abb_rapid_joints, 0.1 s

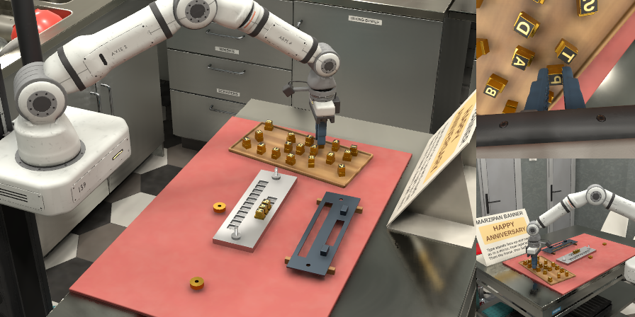R joints -40 60 66 -1 54 10, 588 439 916, 1 -1 -100, -50 87 -1, 15. Torso joints 587. Base. Camera 1153 -1273 1982, -36 77 -53, 91 41 -2
MoveAbsJ [-40.0,59.7,66.2,-0.7,54.0,10.4], vmax, fine, tool0;
g_MoveTo 15.2;
Set_torso [587.0];
Set_base [0.0,0.0,0.0];

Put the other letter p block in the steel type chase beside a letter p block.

MoveAbsJ [-39.9,58.2,66.5,-0.8,55.2,10.3], vmax, fine, tool0;
g_MoveTo 10.5;
